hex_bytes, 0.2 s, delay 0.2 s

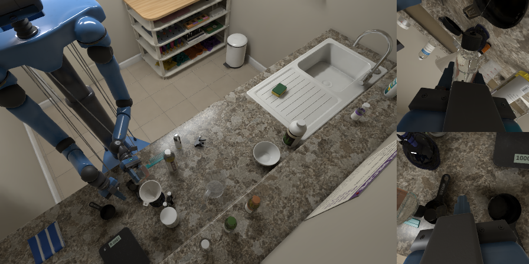R -447 1154 304, 48 83 -29, -52 0 -85, 0. L -344 1093 389, 65 17 -74, 54 57 61, 41. Base. Camera 1215, -4 86 52, 100 4 0

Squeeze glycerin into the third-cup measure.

800800800800800800FF880080080080080080099C800800800
